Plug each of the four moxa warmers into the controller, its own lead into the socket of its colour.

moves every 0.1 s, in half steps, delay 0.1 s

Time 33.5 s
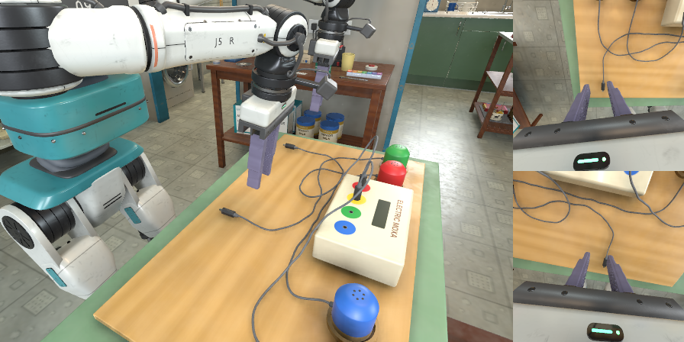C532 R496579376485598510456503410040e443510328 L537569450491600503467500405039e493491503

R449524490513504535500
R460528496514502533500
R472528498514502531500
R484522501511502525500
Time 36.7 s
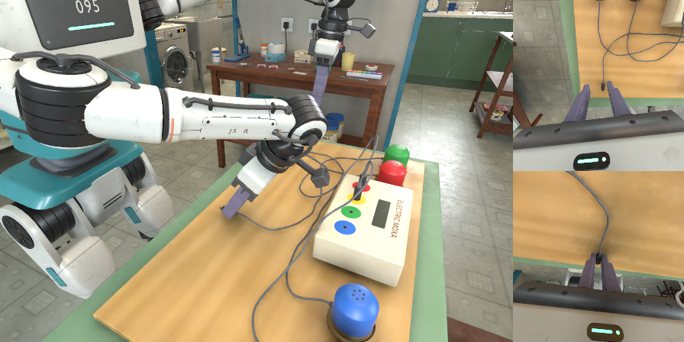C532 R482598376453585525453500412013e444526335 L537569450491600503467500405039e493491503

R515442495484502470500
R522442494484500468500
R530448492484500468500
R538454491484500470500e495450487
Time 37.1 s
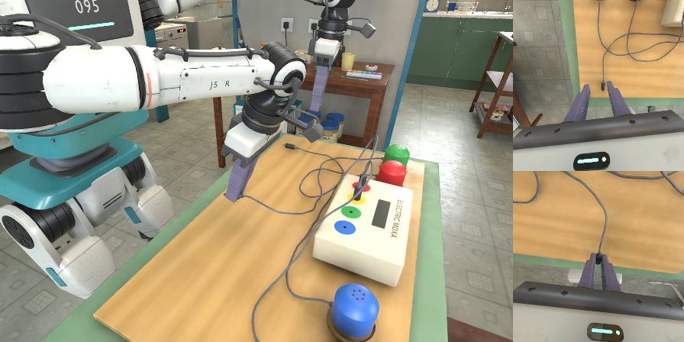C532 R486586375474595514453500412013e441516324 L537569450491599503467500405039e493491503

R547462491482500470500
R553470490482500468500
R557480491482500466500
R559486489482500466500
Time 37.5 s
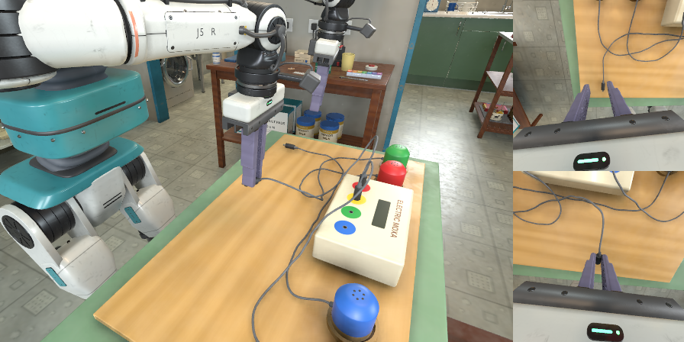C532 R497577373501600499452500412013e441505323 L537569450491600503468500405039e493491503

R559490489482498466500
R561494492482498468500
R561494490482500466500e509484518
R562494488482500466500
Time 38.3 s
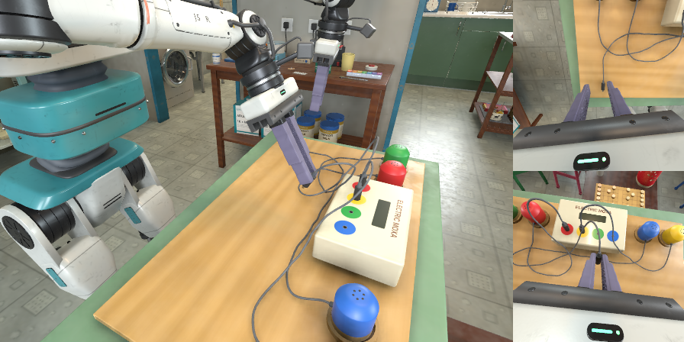C532 R522574368547585475453500412013e443501329 L537569450491600503467500405039e493491503

R556498477482500468500e507506516
R552500474482500468500
R544504476484500468500
R535512480487500473500
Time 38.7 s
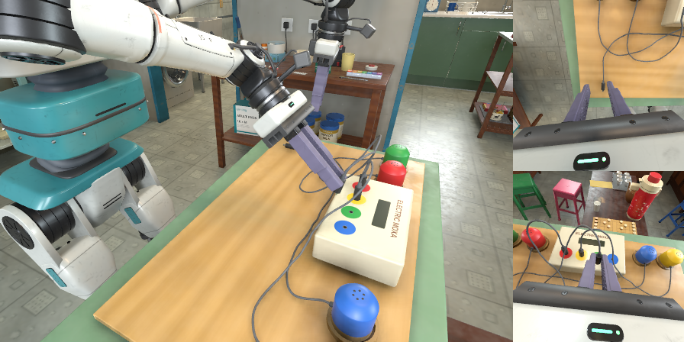C532 R535574363565567465453500412013e445504333 L537569450491600503467500405039e493491503

R521520488491500484500
R507522497495500493500
R500518500
R500512498
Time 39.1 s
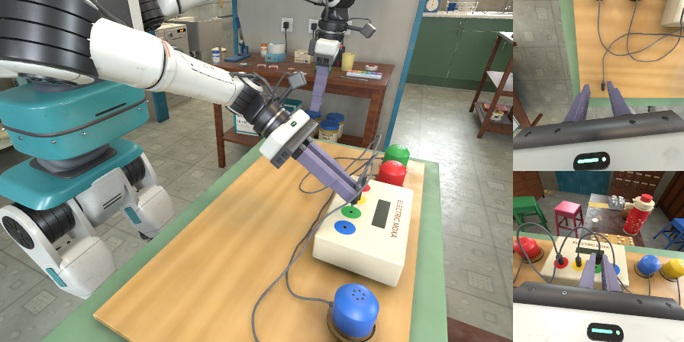C532 R540578360574555460453500412013e446509335 L537569450491600503467500405039e493491503

hold
hold
hold
R500504502
R499508504
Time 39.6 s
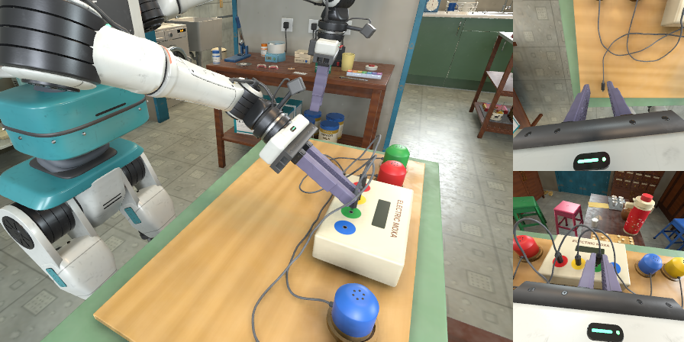C532 R540579360574555460452500412013e446510335 L537569450491600503467500405039e493491503

R497512504
R498512502e503500507
R498516500502500502500
R498522502
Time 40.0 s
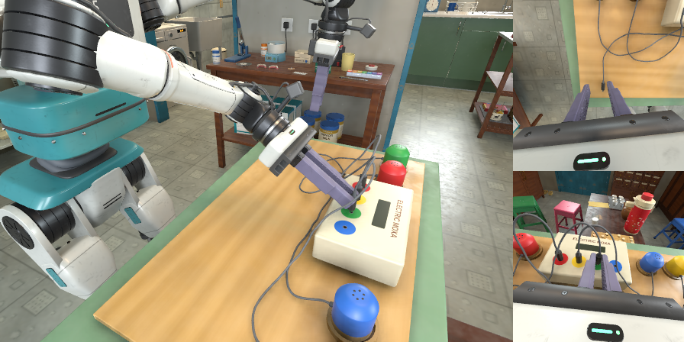C532 R540581361574554460452500412013e447511336 L537569450491600503467500405039e493491503

R496530501503500505500
R493536503503498507500
R493542505504498509500
R493540505504500511500
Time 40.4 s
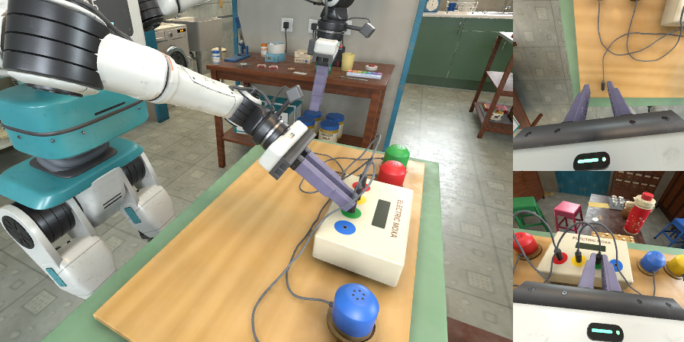C532 R540583361574554460453500412013e446513336 L537569450491600503467500405039e493491503

R493540505506500511500
R493538505
R495524503503498507500
R498510502501498504500
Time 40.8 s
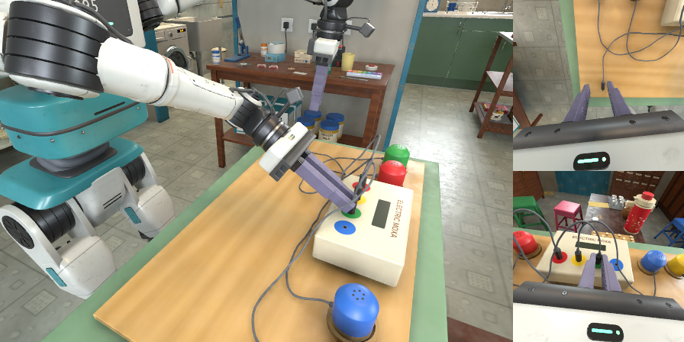C532 R540583360574554460452500412013e447513336 L537569450491600503467500405039e493491503

R498500502502500502500
R500494500500500500500
R500492500
hold
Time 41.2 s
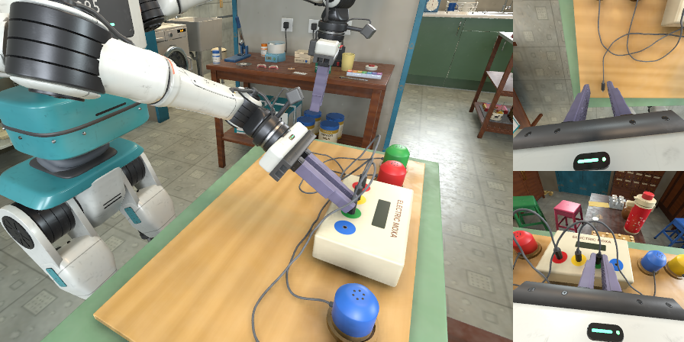C532 R540583360574554460453500412013e446513336 L537570450490599503467500405039e493491503

hold
R500494500498500498515
R500496500
Re501490504
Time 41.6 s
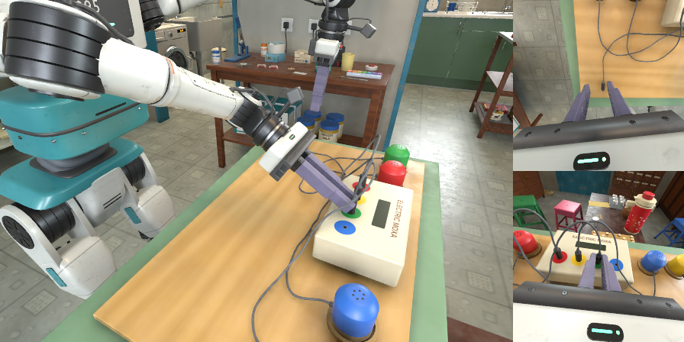C532 R540583361574554460453500412013e446513336 L537569450491599503468500405039e493491503

hold
R498500502500500500500
hold
hold
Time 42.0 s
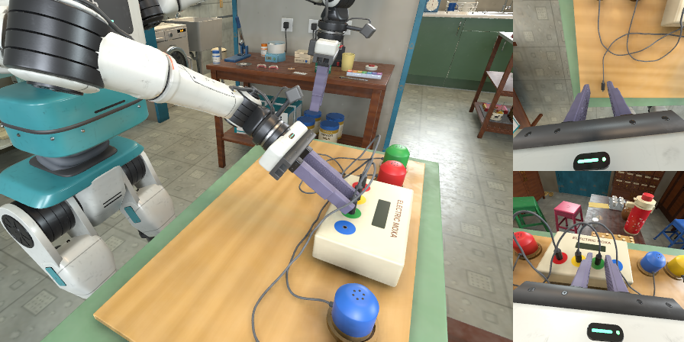C532 R540582360574554460453500412028e447512336 L537569450491600503467500405039e493490503

hold
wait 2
R491494506
R477486512502500502500
R455474520503500507500
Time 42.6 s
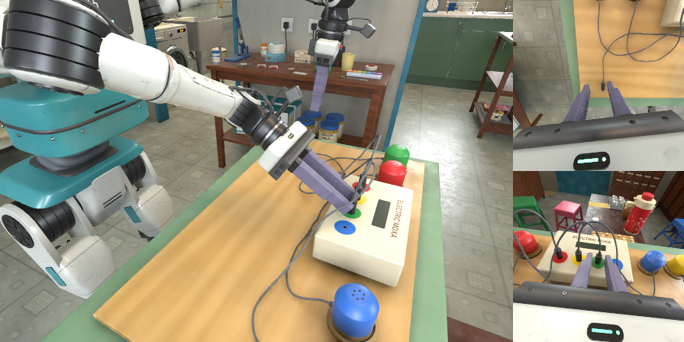C532 R538582362574554460453500412028e446511335 L537569450491600503467500405039e493490503

R433464521506500511500e489460475
R422456501507500514500e477448453
R418452471509502516512e464446436
R423454446511502518500e448446422
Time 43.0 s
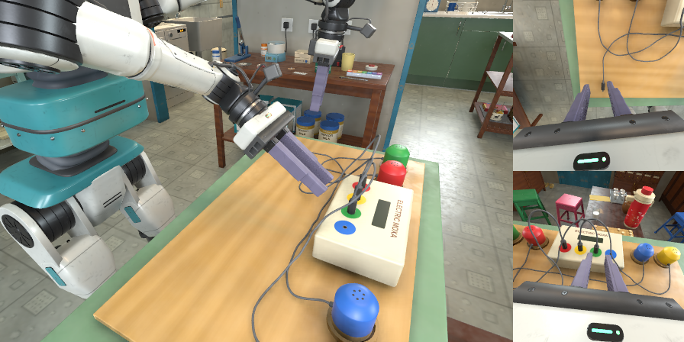C532 R526575364570560463453500412028e444503329 L537569450491600503467500405039e493490503

R431458429510500520500 L498500500
R434462423508500520500 L494506501503502507500
R434462421509500518500 L488514500505504513500
R434462421511502518500e416468432 L478526498508508520500
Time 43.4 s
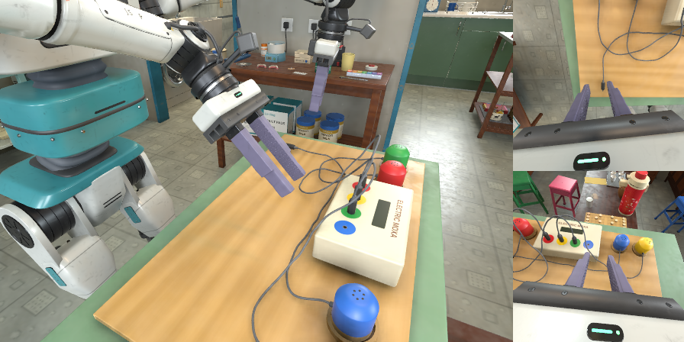C532 R510565350561572468453500412040e430493312 L536570451488599504467500406039e493491502

R434460421511502518500e410468439 L467538500511510527500
R434460423508500520500e409476447 L463548503514510529500
R437462426508500520500e413486456 L463552503514510529500
R446466434511500518500e427492469 L469548502513510527500
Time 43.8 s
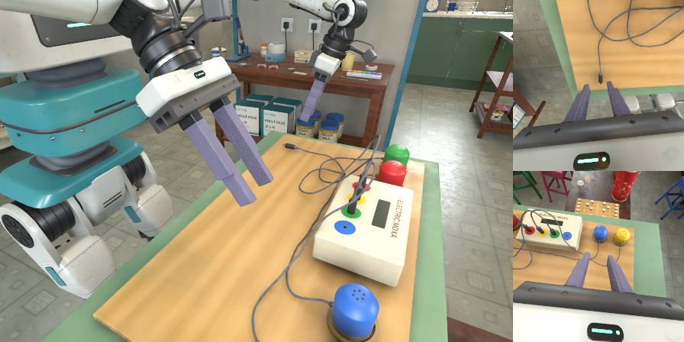C532 R495556333551582473453500412040e410487297 L530578451471595513461501408039e497495492

R454472446509502518500 L479540504511510527500
R469482463505502513500 L487530504508508520500
R482490478504500509500 L494520501505504513500
R492494490 L498508502503502507500
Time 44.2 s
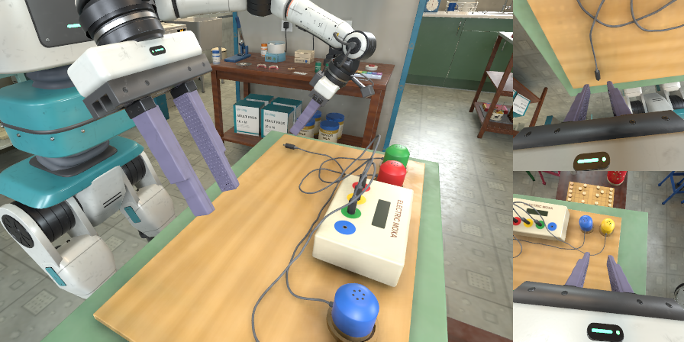C532 R485550321540589479453500412040e397486292 L525587451454586523454500411039e501504480

hold
R500500500
hold
L500502500
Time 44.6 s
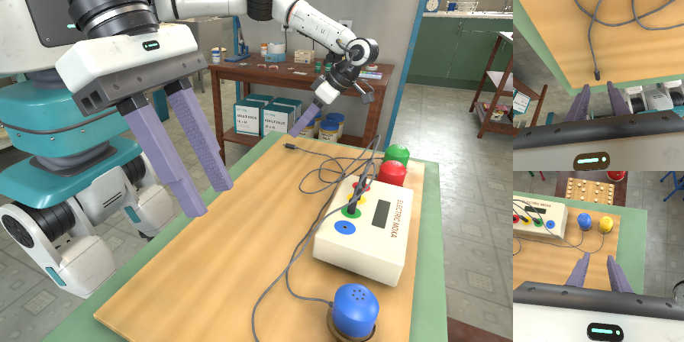C532 R484549320539590479453500412040e396486291 L525588451452584525453499411039e501506478

L498510500
L495520503
L493534505
L493544505
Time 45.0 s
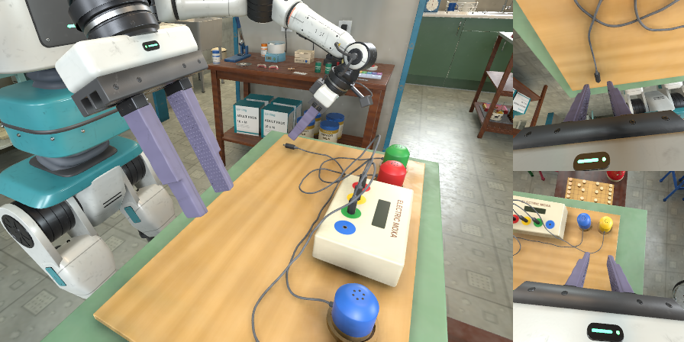C532 R484549320539590479453500412040e396486291 L524591452452584525454500411039e501507478

L493540505
L493532503
L496520501
L498512502
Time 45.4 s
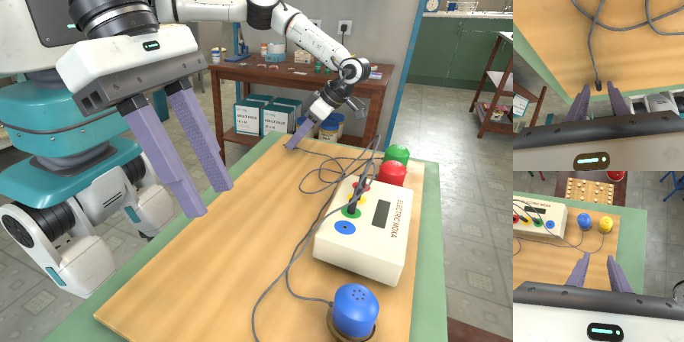C532 R484549320539590479453500412040e396486291 L522599452452584525454500411039e501511478

L500506500
hold
hold
L500500500502500500460
hold
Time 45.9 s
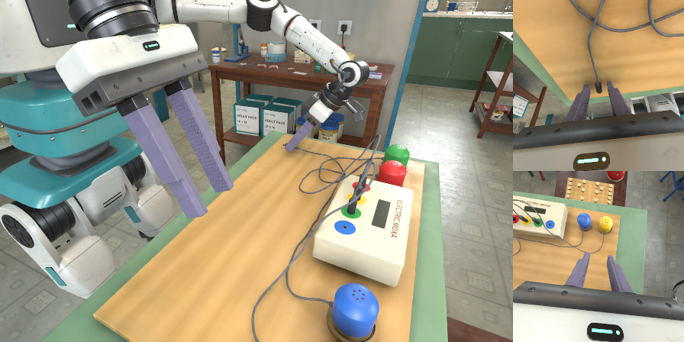C532 R484549320539590479453500412040e396486291 L522600453452584525454500411039e501512478

L500500500500500500500
hold
hold
hold
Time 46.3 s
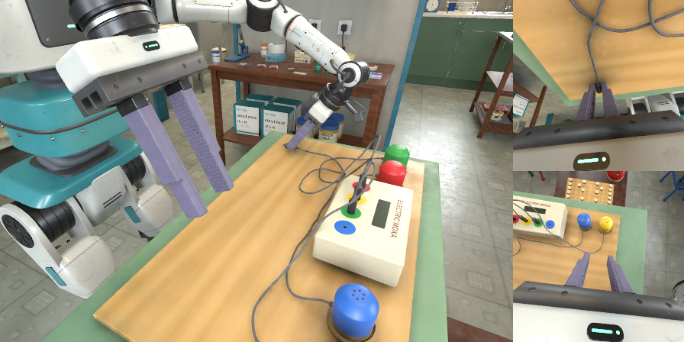C532 R484549320539590479453500412040e396486291 L522600453452584525454500411014e501512478

hold
hold
L502484498498500498500
L505464497497500495500
L509436487493500486500
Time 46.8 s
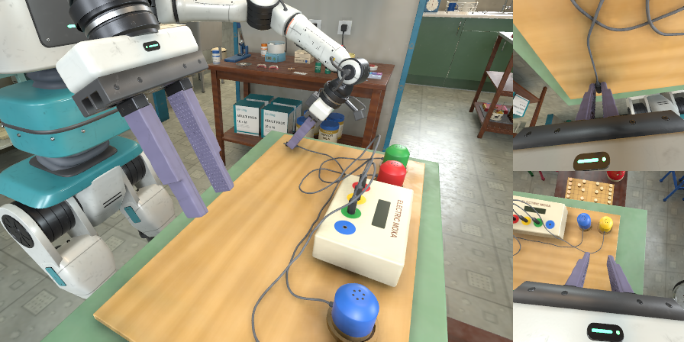C532 R484549320539590479453500412040e396486291 L523598452453585525453500412013e501511479

L509416475486500477500e487424556
L506416450484500470500
L501430425484500468500
L497454405484500468500
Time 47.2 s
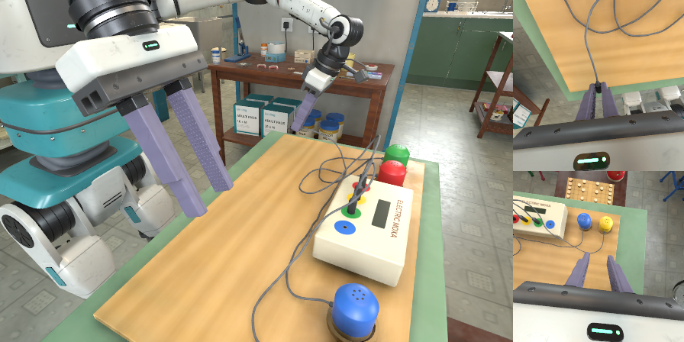C532 R484549320539590479453500412040e396486291 L524581444471594516453500412013e499497488

L491476394482500470500
L488490389482500470500
L488492389480500467500e500476471
L488494389480500467500e499474463
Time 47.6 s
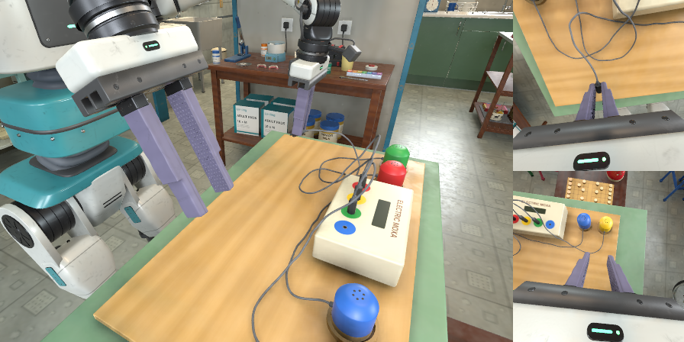C532 R484549320539590479453500412040e396486291 L522576421494600503453500412013e498491487

L489492392480500467500e499476455
L489494392482500468500
L490494390482500466500
L488494389480500465500
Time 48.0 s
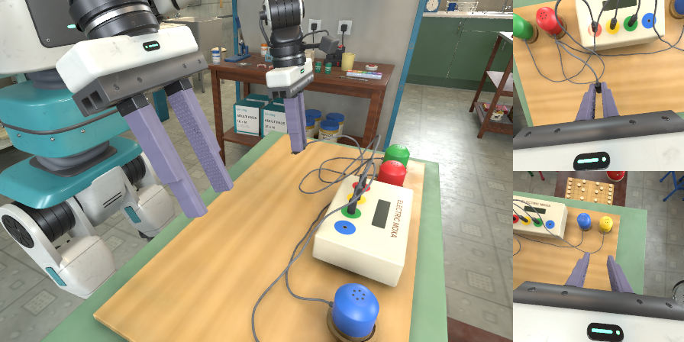C532 R484549320539590479453500412040e396487292 L519574393523597488453501412013e497484472

L487492391480500467500
L487492391482500468500
L490494390482500468500
L499494392480500465500
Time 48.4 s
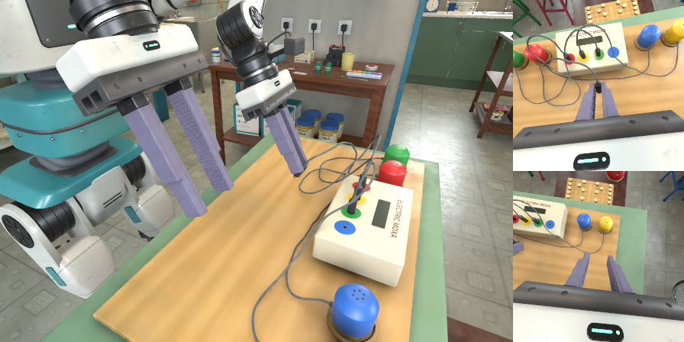C532 R484549320539590479453500412040e396486292 L517573372543587477453500412013e496483458

L515494395480500465500
L542496411480500467500
L565500429482500468500
L564522456484500468500
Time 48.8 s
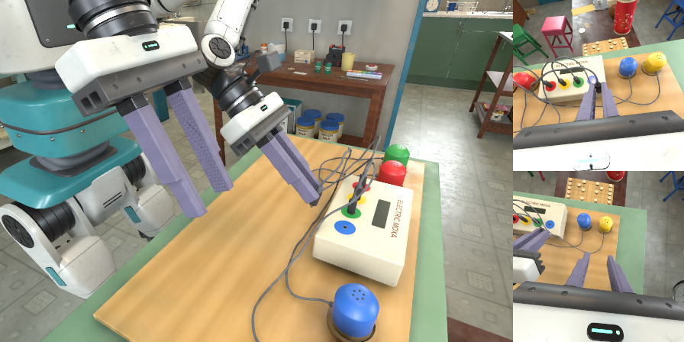C532 R484549320539590479453500412040e396486292 L522572350563570466453500412013e491487440

L549540479485500473500
L536536505489500482500e504536493
L530520524
L521508527
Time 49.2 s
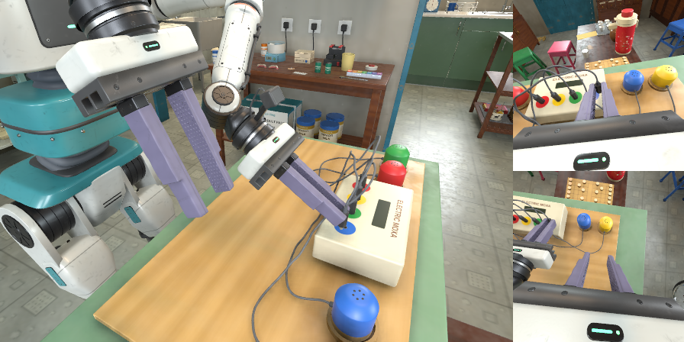C532 R484549320539590479453500412040e396486291 L532578347573555460452500412013e490497434

L514504519
L508500510
L504500503
hold
